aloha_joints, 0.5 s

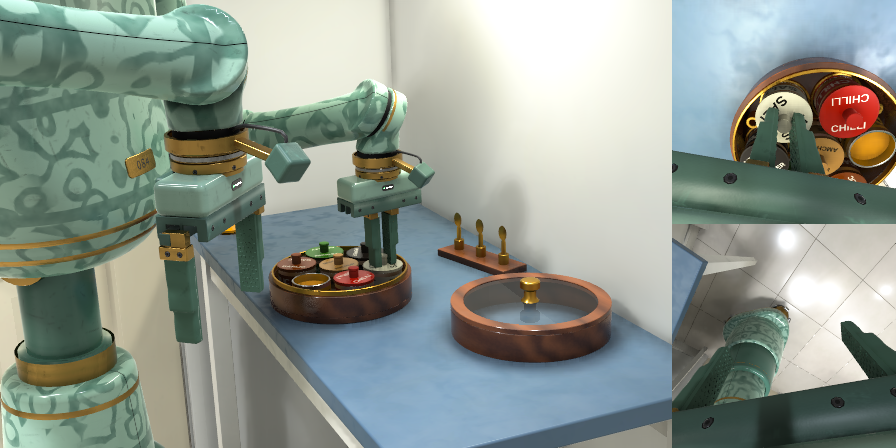R joints 80 59 -97 114 -130 92 -151, 384 -279 224, 0 0 -100, 0 -100 0, 110. L joints -2 14 1 106 60 -128 9, 327 309 64, 1 1 -100, -64 -77 -1, 13. Torso joints 519. Base. Camera 800 -1038 550, -36 89 -29, 93 36 -5
[-0.036, 0.248, 0.012, 1.854, 1.045, -2.231, 0.163, 0.12, 1.398, 1.035, -1.693, 1.995, -2.266, 1.613, -2.633, 1.00, 0.519, 0.000, 0.000, 0.000]

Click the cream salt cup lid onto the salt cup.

[-0.037, 0.242, 0.018, 1.871, 1.064, -2.266, 0.184, 0.00, 1.400, 1.034, -1.692, 1.994, -2.265, 1.615, -2.634, 1.00, 0.518, 0.000, 0.000, 0.000]
